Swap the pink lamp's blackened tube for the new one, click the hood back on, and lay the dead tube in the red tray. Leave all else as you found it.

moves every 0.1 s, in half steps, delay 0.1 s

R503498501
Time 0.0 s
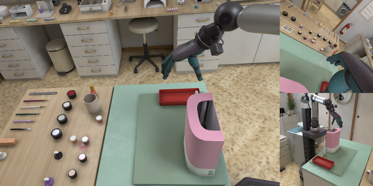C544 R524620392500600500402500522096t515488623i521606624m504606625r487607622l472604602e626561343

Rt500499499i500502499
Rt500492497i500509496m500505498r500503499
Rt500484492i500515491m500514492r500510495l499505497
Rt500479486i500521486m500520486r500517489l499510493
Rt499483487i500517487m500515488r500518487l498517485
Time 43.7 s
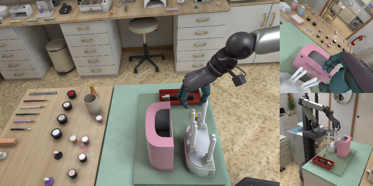C544 R532637376498600499400498498031t515524624i524570625m506570625r490540566l478539559e647570376

R502498499
hold
Ri500501500
Rt500493501i500510500m500504500r500500501
Rt499474501i500530498m500520500r499502513l501499507
Rt498456494i498545491m499536496r496524541l499506529
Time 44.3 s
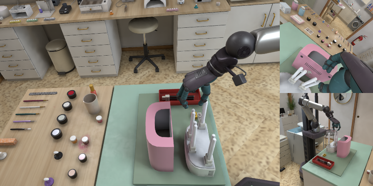C544 R532637376498600499400498498038t515521625i524575625m506572625r490540567l478539559e647570376

Rt499450484i497548483m498549487r494564545l495539545
Rt499463481m498542483r496582526l490579523
Rt499481487i498517489r499564502l489577499
Rt501493493m499511493r503530492l496550480
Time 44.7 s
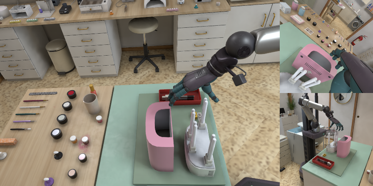C544 R532637376498600499400498498096t514467611i521626610m505624612r485607614l471593604e647570376

Rt502498497i500502498r502515493l500517485
R498500501l502506493
R486498500l501502497
R466500498500502500500
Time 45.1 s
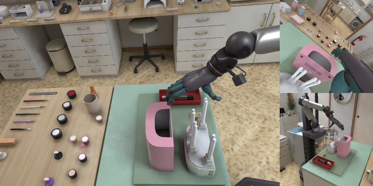C544 R532637376498600499400498498096t515464606i521630607m504630608r487630605l470623586e647570376

R438504497
R416514495502504499500
R400528496502504499500
R392540496502506499500
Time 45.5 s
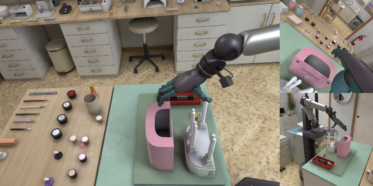C544 R522639376499600499400499499096t515464606i521630607m504630608r487631605l470623586e639569377

R397552495502506499500
R407556496
R427552494503504501500
R447540496
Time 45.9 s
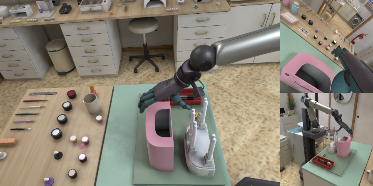C544 R506646375500600499400500502096t515464606i521630607m504630608r487631605l470623586e621571380

R472526497
hold
hold
hold
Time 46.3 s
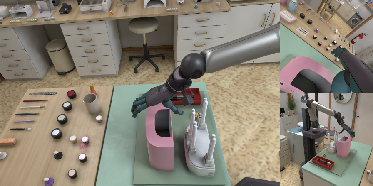C544 R501650375500600500400500503096t515464606i521630607m504630608r487631605l470623586e614573381

hold
hold
R501520502t500507508i500488510m500488510r500487510l502489511e493508512
R499540503499502498500t500512510
R498556501i500487510m500487510r500487510l501488510
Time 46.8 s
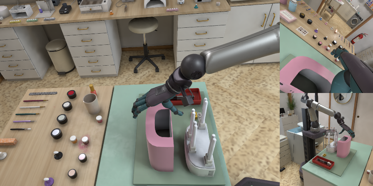C544 R501652375500600500400500503096t515467610i521625612m504625613r487625610l471618591e613573381

R500556500t500510505i500487508m500487508r500487508l500489508
R502542499t500506503i500487508m500487507r500488507l500490507
Rt500504502i500488506m500487505r500487505l501490506
Rt500503502i500488504m500488502r500488502l501492505
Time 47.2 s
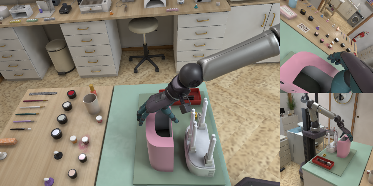C544 R501660375501600500400501504096t515479617i521609623m504609624r487609620l472604602e610575383

Rt500504503i500489502m500489501r500488501l500494503
Rt500507504m500489500r500494500
Rt500507504i500497500m500495500r500495500l500499500
Rt500512504i500502500m500501500r500496500
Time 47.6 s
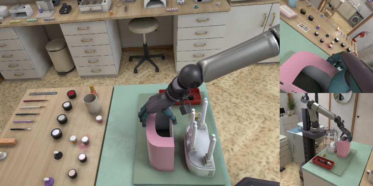C544 R500661375500600500400500504096t515484621i521597626m504596625r487597622l472597606e610575383

Rt500510502i500495500m500497500r500494500l501495502
Rt500530504i499482501m500489500r500496500
Rt501550500i499470500m500481499r501492501l500496502
Rt501557497i499469499m500480498r501490501
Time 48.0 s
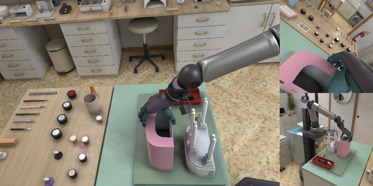C544 R500661375501600500400501503093t516488623i521596625m504596625r487596621l473593608e610575383

Rt501559498i500464497m501476497l500498501
Rt501562498m501475497l500495501
hold
Rm500477497r501492500
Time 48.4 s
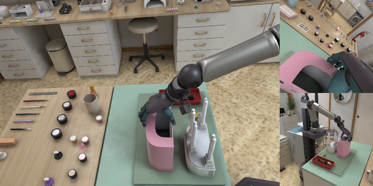C544 R500660375501600500400501504092t516487623i521594625m504595625r487594622l473589609e610575383

hold
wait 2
R503482501
R503458501
R503420501t500563498i499466497r500491500
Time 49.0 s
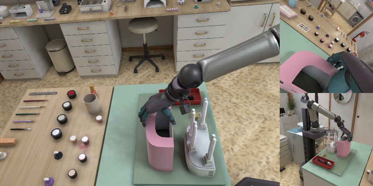C544 R500660375501600500400501504092t516487623i521594625m504595625r488594622l472587609e610575383

R502386499
R503364498e531484485
R502352499
R503348501
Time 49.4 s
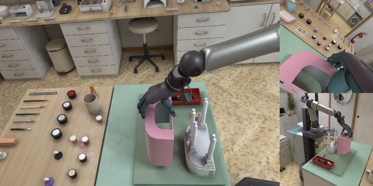C544 R500646375500600500400500504092t516487623i521594625m504594625r487594621l472587609e614573380

R503346501
R506346498500502500500t499562498m501478497
R509346496e501490480
R525350494
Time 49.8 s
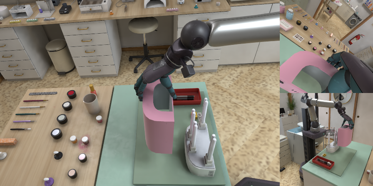C544 R500623376500600500400500504092t516487623i521594625m504594625r487594621l472587609e617571377

R542358492
R575378487
R599402484
R605436482
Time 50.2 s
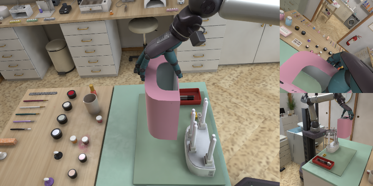C544 R506600374500600500400500505092t516487623i521594625m504594625r487594621l472587609e620568372

R596466483500500500500
R583488485t498562498e573482436
R577498486499502498500e571496471
R584506486e582514523
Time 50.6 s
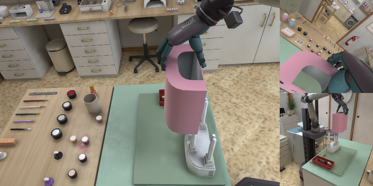C544 R521592372499600500400499505092t515487623i521594625m504594625r487594621l472587609e633563360

R595510484e593532566
R588518486e586542582
R566526488t500561499e564542578
R538524492e539530556
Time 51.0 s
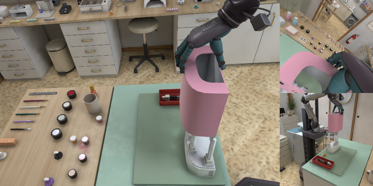C544 R534594370500600500400500506092t514487623i521594625m504595625r487594621l472587609e647566367

R518518495
hold
R503502498
hold
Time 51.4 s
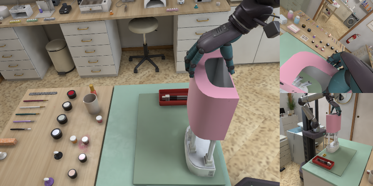C544 R539598369500600500400500506092t514487623i521594625m504594625r487594621l472587609e651570374

hold
R497516499499500498500e494506513
R494538499498502494500e490512528
R494570499e489528557
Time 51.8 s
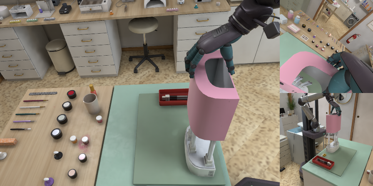C544 R538598369500600500400500506092t514487623i521594625m504594625r487594621l472587609e651570374

R497594499e494540575
R500610500t501560499e501540568
R502618499
R501620497
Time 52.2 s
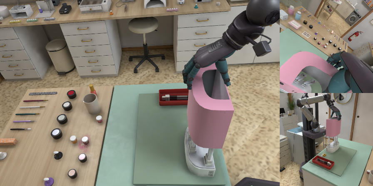C544 R538611369503600499400503507092t514487623i521594625m504594625r487594621l472587609e650575384

R501620497
R502616499
R502608499
R503590498
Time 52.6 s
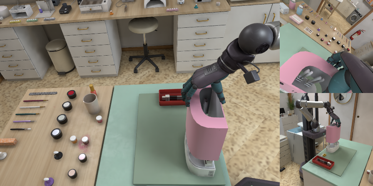C544 R537630369503600499400503507092t515487623i521594625m504594625r487594621l472587609e651577387

R503572498
R502556499
R502550499
R502546499
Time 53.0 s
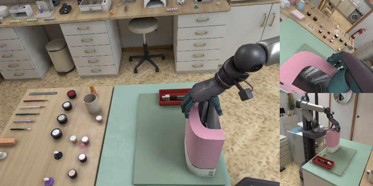C544 R538644369503600499400503506092t514487623i521594625m504594625r487594621l472587609e650577387

R502544499t502560500m501479498r501491501
R503544501t503566498m500480498
hold
R504542500
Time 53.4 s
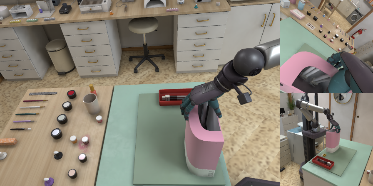C544 R537646369502600499400502507093t514485622i521592625m504593625r487593621l472587609e648576386

hold
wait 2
R506528501
R506514501
R506502501
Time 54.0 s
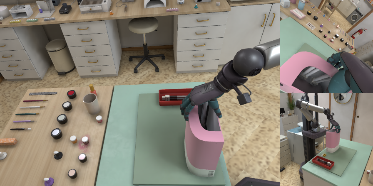C544 R537646368503600499400503506093t514485622i521592625m503592624r487592622l472587609e648576386

R506494501
R506492501
hold
R503494501
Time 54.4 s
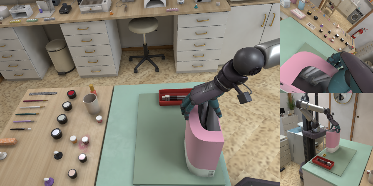C544 R538645369503600499400503506092t515486622i521593625m504594625r487593622l472587609e649577386

Rt503564498i499466496m501479497r500493500
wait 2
R502498499t500533505i500482500m500489499r500496500
R502502499t499500500i500500501m499500500r501500500
Rt500498499i500502500m500502500r500502500l500501500
Rt500495497i500504500m500504500r500504500l500502500
Rt500492495i500513498m500516498r500515498l500511497
R503498501t502488491i500520493m500520495r500519496l500522489
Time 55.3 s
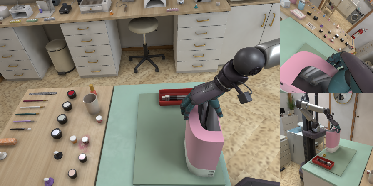C544 R538645369503600499400503506096t515483621i521596625m504596625r488596622l472588609e650577386

R503484501t499494496i500514494m500514496r500515496
R503464501t501502501i500505497
R511436498t499507504i500502498l500505497
R522414498t499506503i500502498e527524523
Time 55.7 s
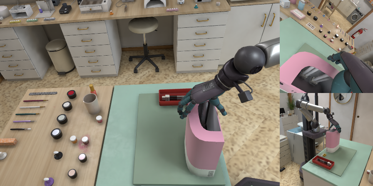C544 R538643369503600499400503506096t515475616i521611622m504614621r487614618l472609599e650577386

R547402496t501502501i500503497e539550549
R571402495t502500500e542574573
R586410497t501500500e541584578
R589422497t499500500i500502499e532584572
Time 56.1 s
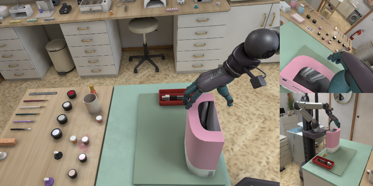C544 R543630368503600499400503506096t516480619i521611621m504614621r487615618l472610598e655583392

R577438498e517572560
R558456498e504558550
R537474498e497538533
R519488500
